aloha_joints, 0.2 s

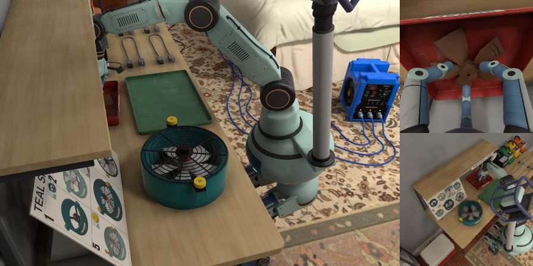R joints 22 26 70 11 60 -75, 593 -206 60, 23 0 -97, 63 76 15, 56, tips 0 -36 146, 31 18 146, -31 18 146. Torso joints 86. Base. Camera 529 974 772, -22 -75 -62, -96 27 1
[0.388, 0.456, 1.229, 0.195, 1.040, -1.315, 0.40, 0.000, -0.036, 0.146, 0.031, 0.018, 0.146, -0.031, 0.018, 0.146, 0.086, 0.000, 0.000, 0.000]

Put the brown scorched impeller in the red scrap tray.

[0.424, 0.328, 1.411, 0.223, 0.983, -1.373, 0.40, 0.000, -0.037, 0.146, 0.031, 0.018, 0.146, -0.031, 0.018, 0.146, 0.086, 0.000, 0.000, 0.000]
